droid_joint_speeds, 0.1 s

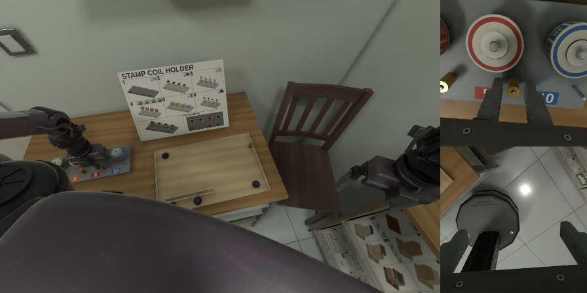R joints -35 129 36 131 -65 19 159, 372 -241 293, 0 0 -100, 0 -100 0, 110. L joints 67 96 -113 86 -44 6 -64, 245 602 39, 0 0 -100, 57 -82 0, 25. Torso joints 849. Base. Head 22 58. Camera 118 28 725, 49 20 -85, 38 -93 0

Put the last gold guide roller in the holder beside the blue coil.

[0.01, -0.01, 0.00, 0.01, -0.01, 0.00, 0.00, 0.00, 0.10, 0.32, 0.33, 0.28, -0.42, -0.10, -0.11, 0.77, -0.001, 0.000, 0.000, 0.00, 0.00, 0.00]
